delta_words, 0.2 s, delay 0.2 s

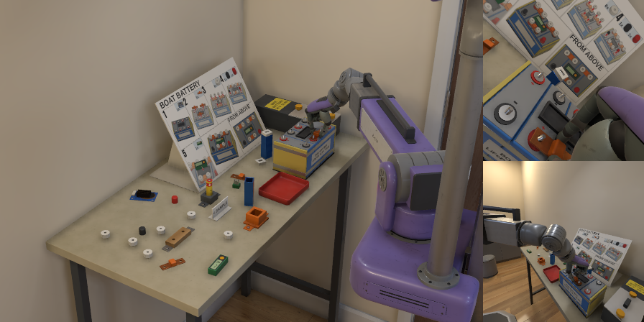R 243 1121 2109, 6 99 9, -84 0 55, 1, tips 15 32 122, 16 63 122, 7 33 70, -8 29 65, -17 31 57. Base. Camera 1245, 0 50 86, 100 0 0

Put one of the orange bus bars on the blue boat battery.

R right 0 open 3t500497500i500502500m500500500r500500500l500500501 B500500500
